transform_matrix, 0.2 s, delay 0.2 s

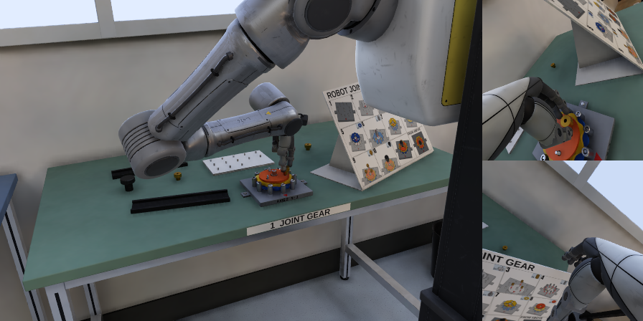R 559 -358 354, 0 0 -100, 100 0 0, 104, tips 9 -10 133, 25 112 135, 7 113 135, -11 113 131. L 482 95 80, -1 0 -100, -79 61 1, 23, tips 15 -31 134, 25 -70 136, 7 -70 135, -12 -45 64. Base. Camera -458 552 514, 88 -30 -37, -35 -94 -5
right matrix: 0.000 1.000 -0.002 0.559 1.000 0.000 0.000 -0.358 0.000 -0.002 -1.000 0.354; gripper: 0.104; thumb: 0.009 -0.010 0.133; index: 0.025 0.112 0.135; middle: 0.007 0.113 0.135; ring: -0.011 0.113 0.131
left matrix: -0.611 -0.792 -0.013 0.482 -0.792 0.611 0.001 0.095 0.008 0.011 -1.000 0.080; gripper: 0.023; thumb: 0.015 -0.031 0.134; index: 0.025 -0.070 0.136; middle: 0.007 -0.070 0.135; ring: -0.012 -0.045 0.064
base: 0.000 0.000 0.000

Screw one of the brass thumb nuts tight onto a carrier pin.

right matrix: 0.000 1.000 -0.001 0.560 1.000 0.000 0.000 -0.359 0.000 -0.001 -1.000 0.353
left matrix: 0.202 -0.979 0.003 0.483 -0.979 -0.202 0.007 0.093 -0.007 -0.004 -1.000 0.080; thumb: 0.016 -0.031 0.134; index: 0.025 -0.071 0.136; ring: -0.011 -0.044 0.068
